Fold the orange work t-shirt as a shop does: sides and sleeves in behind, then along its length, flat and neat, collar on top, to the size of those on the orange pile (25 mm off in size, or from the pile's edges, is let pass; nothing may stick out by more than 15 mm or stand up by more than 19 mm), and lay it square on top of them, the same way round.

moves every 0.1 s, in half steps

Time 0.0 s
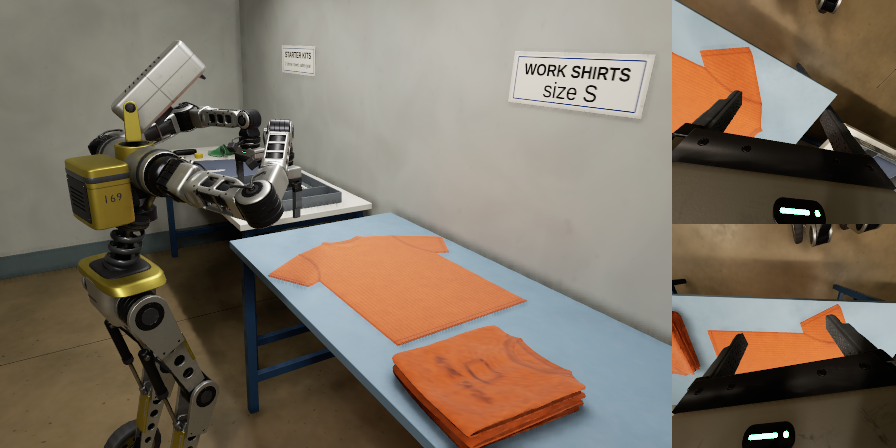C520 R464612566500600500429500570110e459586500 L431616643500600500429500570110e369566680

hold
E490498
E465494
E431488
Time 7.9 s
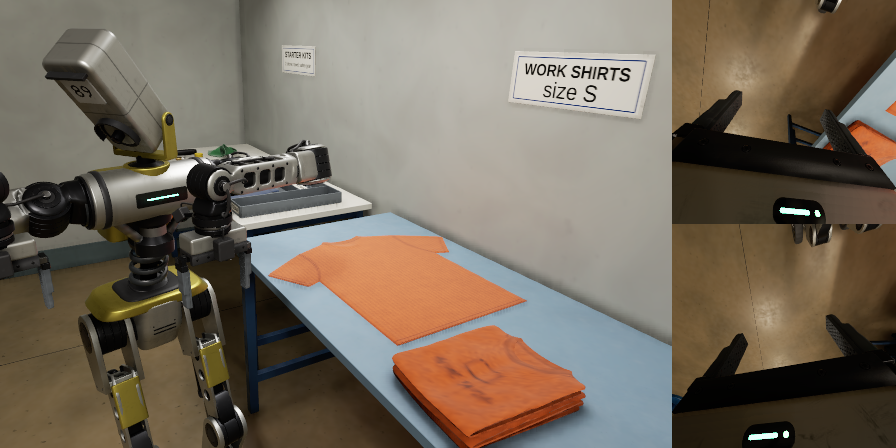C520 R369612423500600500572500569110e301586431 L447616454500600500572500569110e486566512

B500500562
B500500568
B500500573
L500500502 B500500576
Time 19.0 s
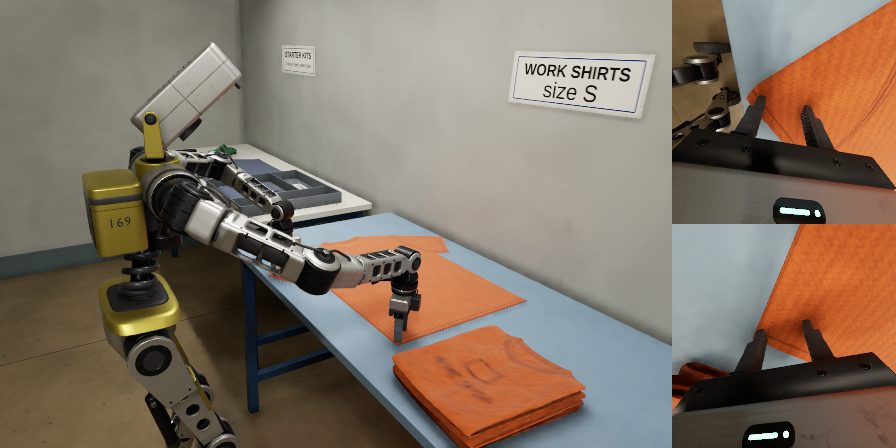C520 R545685529500600500534500594050e491617484 L458684619500600500595500532050e400602652

R500508500 L500506500
R500508500 L500506500
L500508500
L500508500
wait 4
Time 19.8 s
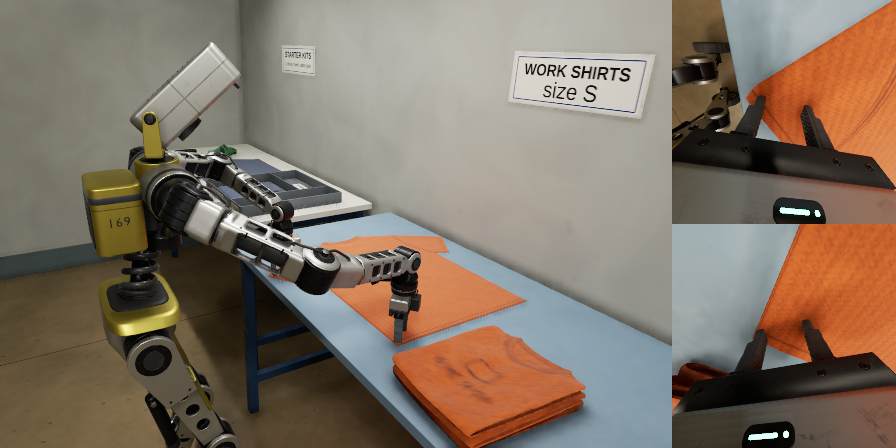C520 R545685529500600500534500594050e491617484 L458685619500600500595500532050e400602652

R501506502500500500497 L502506501500500500497
R503506505 L506506502
R504508509500500500497 L509506505500500500497
R503508511 L511506505
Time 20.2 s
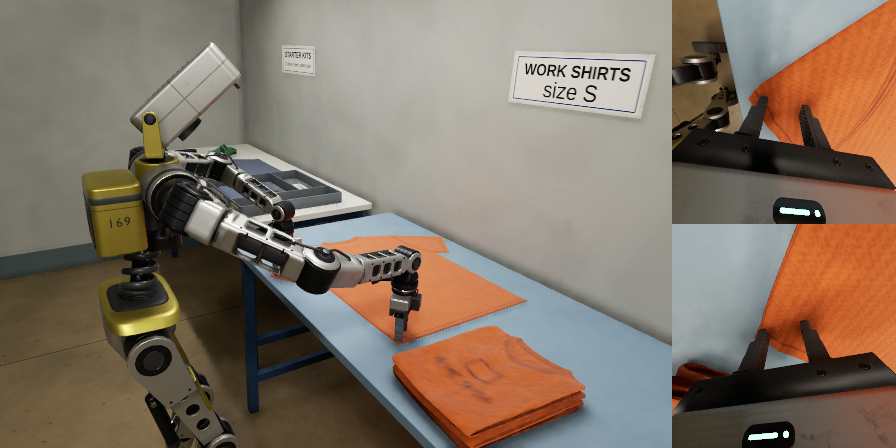C520 R546685530501600500534500594044e491617485 L459685619500600500595500532045e401602651

R503508511499500502497 L512506503502500501497
R503508511 L512508503
R503508511500500500497 L510508503500500500497
R503508511 L509508505
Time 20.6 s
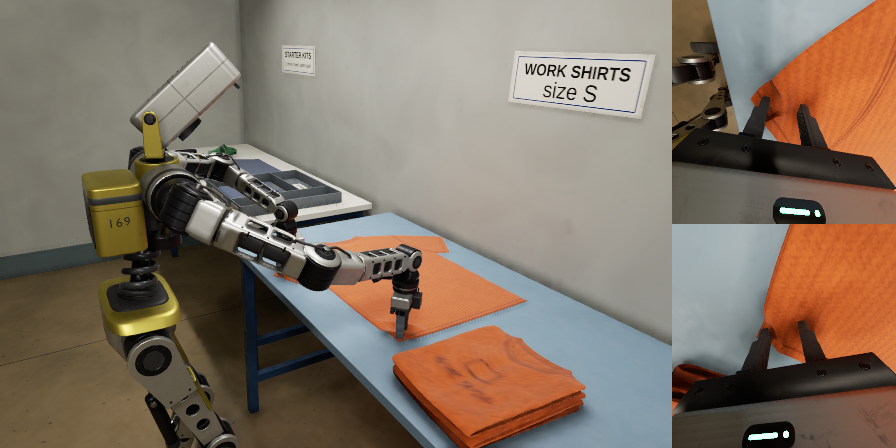C520 R546685532500600500534500594038e491616488 L462685620500600500595500532039e402603651

R504508509500500500497 L511506505500500500497
R503508511 L511506505
R502508509500500500497 L508506502500500500497
L504508501
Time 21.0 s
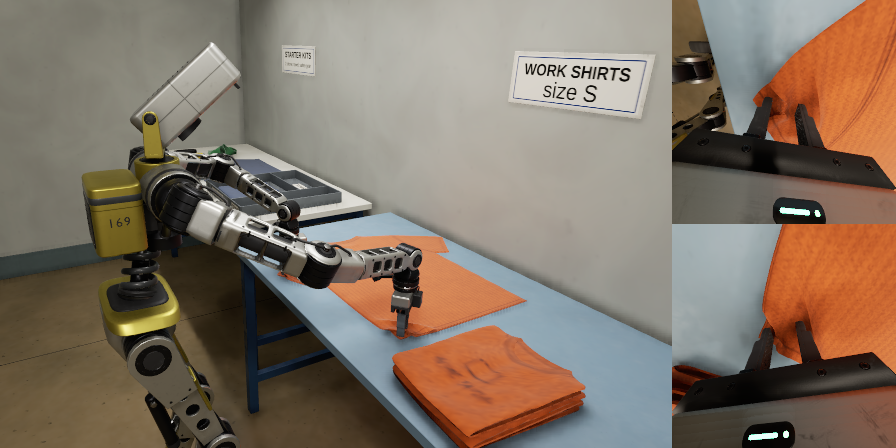C520 R547685534501600500534500594032e491616490 L463685621500600500595500532033e403603650

R499508502499500502497 L502506501500500500497
hold
R500508500500498500497 L500506500500500500497
hold
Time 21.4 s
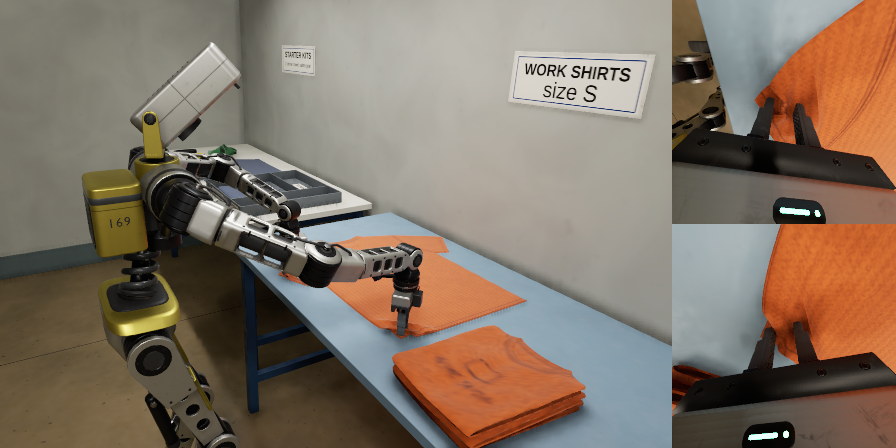C520 R547685534501600500534500594027e492616491 L464685621500600500595500532027e403603650

R498508499499500502497 L500506500500500500497
hold
R500508500500500500497 L500506500499500502497
hold
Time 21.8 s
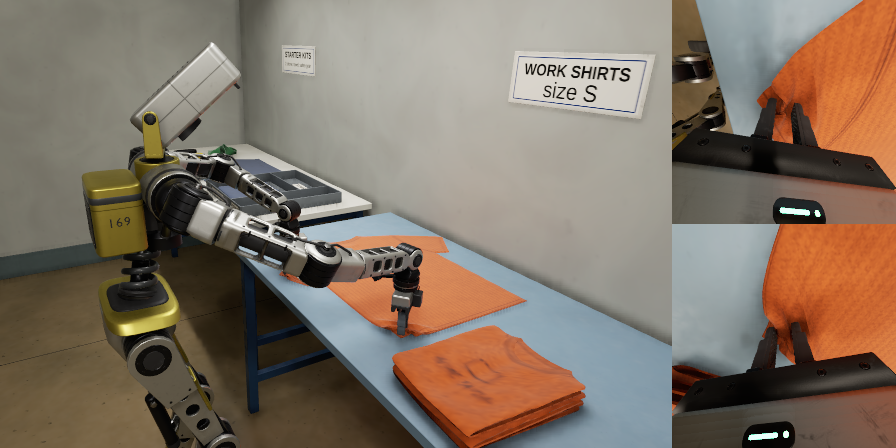C520 R547685535501600500534500594021e492616491 L464685621500600500595500532022e404603650

R499508498499500502497 L498506499500500500497
hold
R499508498500500500497 L498506501500500500497
hold
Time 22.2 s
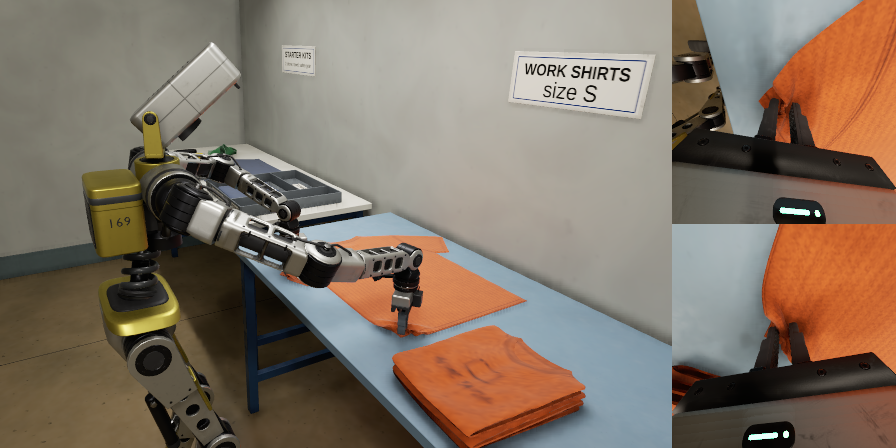C520 R547685534501600500534500594016e492616490 L464685621501600500595499532017e403603650

R501508498498500501497 L500506500501500502497
R500508500498500501500
R500508500500500500497 L500506500500500500497
hold
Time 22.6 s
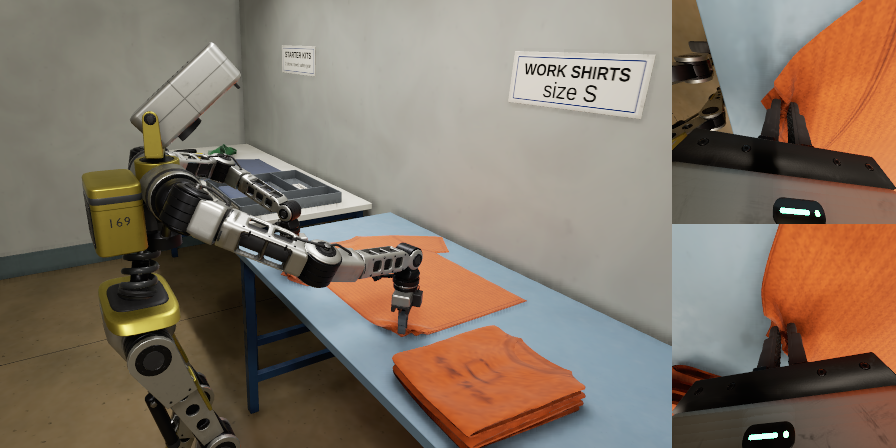C520 R547685535501600500534500594011e492616491 L464685621500600500595500532011e404603650

R499508498499500502497 L498506499500500500497
hold
R499508498500500500497 L498506499499502502497
hold
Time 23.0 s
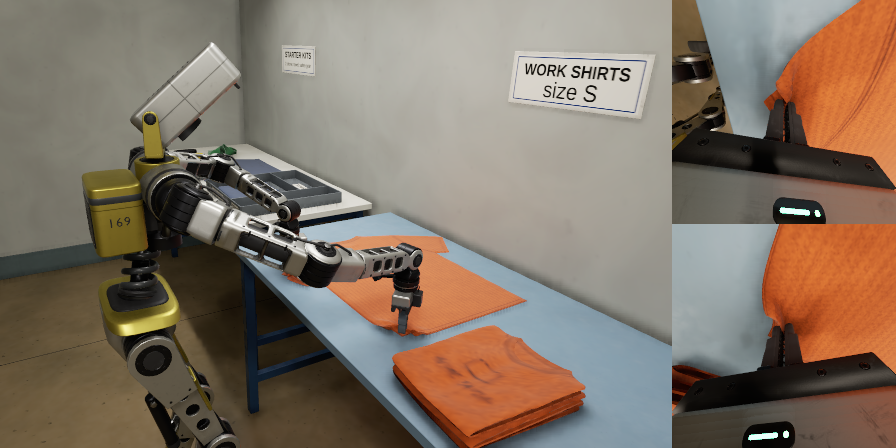C520 R547685534501600500534500594004e492616490 L464685621500600500595500532004e404603650

hold
hold
R499508498498500501497 L498506499500500500497
R497502497 L496500499
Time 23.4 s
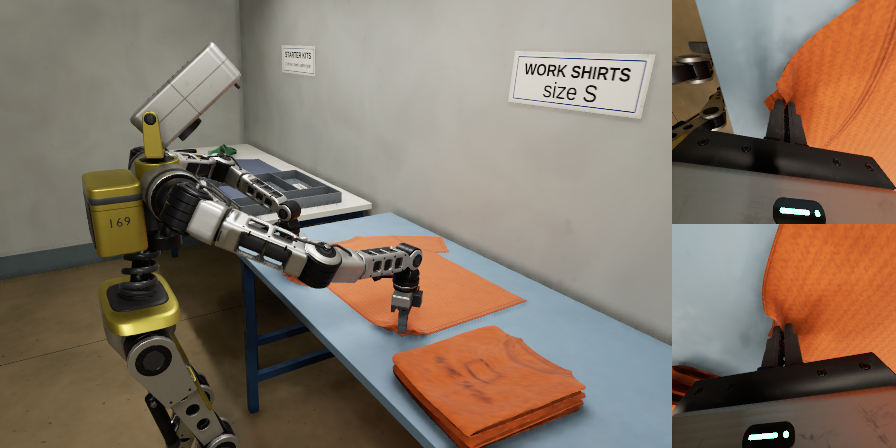C520 R547685534501600500534500594004e492616490 L464685621500600500595500532003e403603650

R495496496 L494494498
R493490496499500502500 L494488498
R493486496 L495484496
R492488493 L490490493
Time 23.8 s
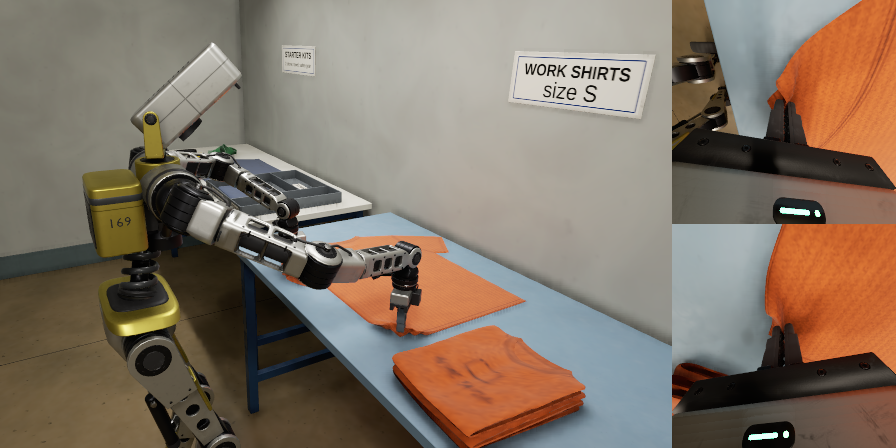C520 R546683534500600499534501594004e492616488 L463683620500600500595500532003e402602651

R486496490 L484496491
R481500488 L481500488
R479500488 L479500488
R475498486 L475500484
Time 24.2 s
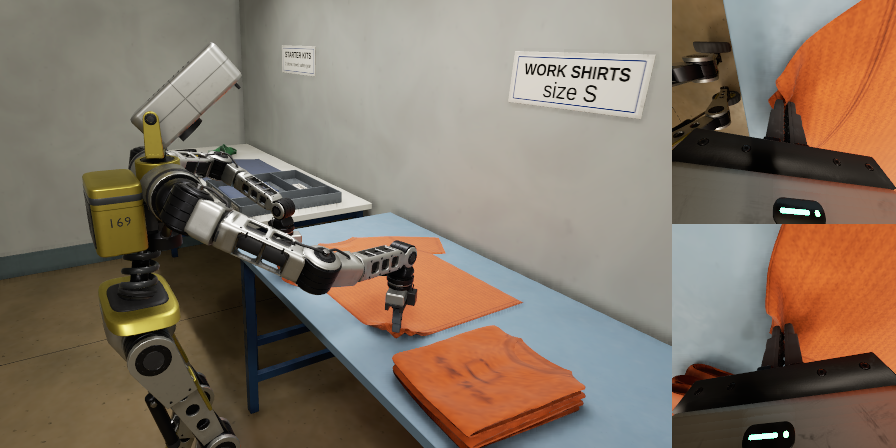C520 R542682531500600499534501594004e491616482 L459682618500600500595500532003e400602652

R473498486 L473500484
R472498483 L472500483
R470500481 L470498483499500502500
R470500481 L468498482
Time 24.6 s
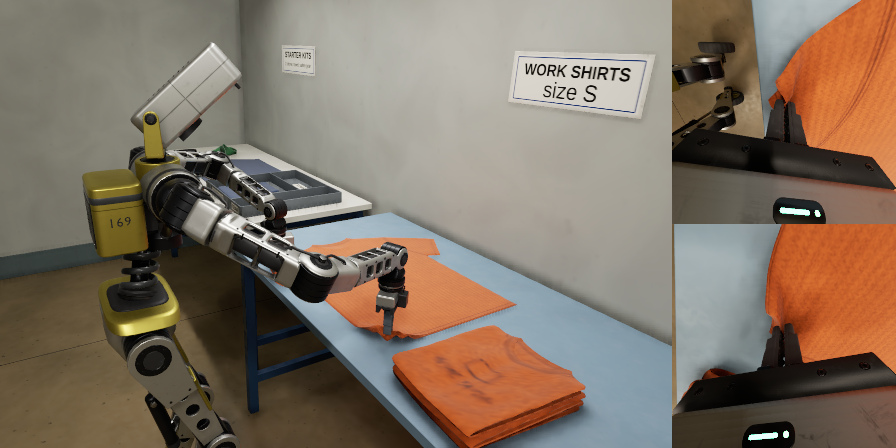C520 R536682528500600499534501594004e489616474 L453682614500600500595500532003e397602653

R468498482 L468500480
R466498482 L466500480e490496505
R466500480 L466498480e490494505
R467500478 L466498480
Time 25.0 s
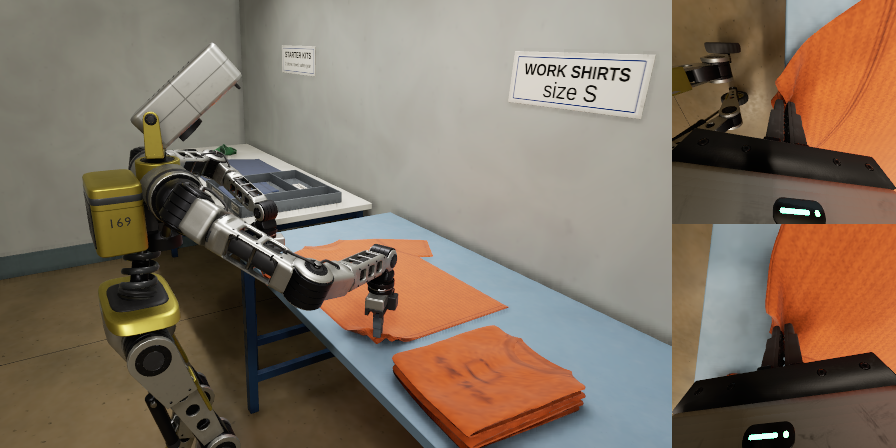C520 R529682523500600499534501594004e487616466 L445681610500600500595500532003e395601655

R466498480 L464500479
R464498479 L462500479
R464498479 L464498479
R464500479 L465498477
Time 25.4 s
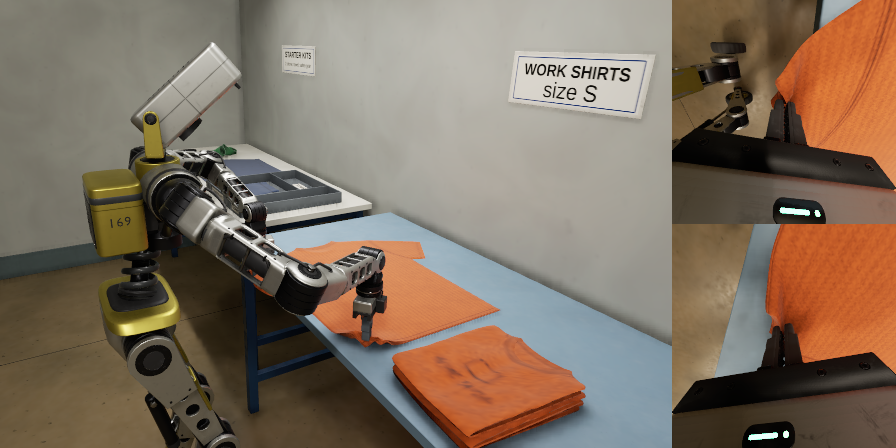C520 R521681519500600499534501594004e484614458 L438681605500600500595500532003e392602656

R464500479 L466500480
R466498480 L466500480
R468498480 L466498480
R468500480 L468498480
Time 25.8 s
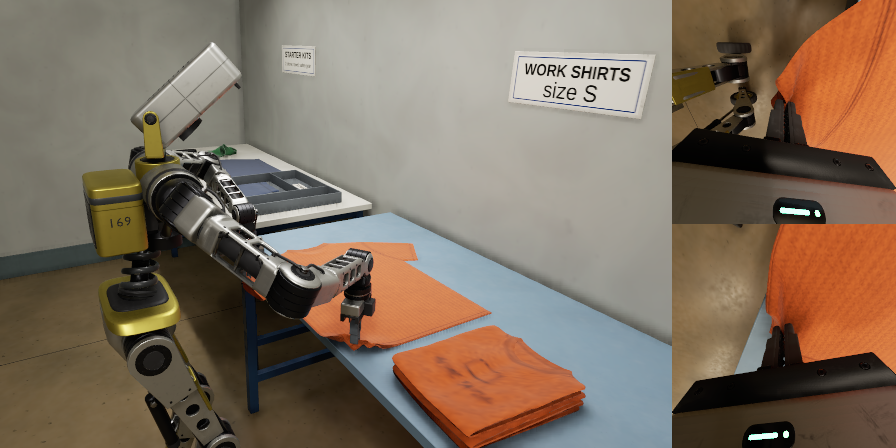C520 R513681514500600499534501594004e481612452 L430681601500600500595500532003e390603656

R470500483 L470500483
R472498483 L472500483
R473498484 L473500484
R475498484 L475498484
